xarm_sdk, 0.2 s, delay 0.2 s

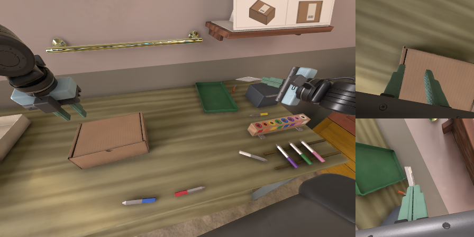R 550 -472 184, 96 12 -26, 28 -26 92, 0. L 592 198 155, 24 0 -97, 0 -100 0, 35. Base. Head -17 46. Camera 226 -24 431, 67 -20 -72, -29 -96 0
right.set_servo_cartesian([549.8, -472.4, 184.4, 105.6, -16.2, 92.4])
right.set_gripper_position(0)
left.set_servo_cartesian([591.7, 198.2, 154.6, -179.9, -13.9, -0.2])
left.set_gripper_position(268)
base.move(0.0, 0.0, 0.0)
head.move(-17.1, 45.9)

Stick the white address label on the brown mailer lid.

right.set_servo_cartesian([562.3, -364.4, 189.1, 107.3, -19.7, 91.9])
left.set_servo_cartesian([591.8, 198.4, 154.5, -180.0, -13.9, -0.2])
base.move(0.1, 0.1, 0.0)
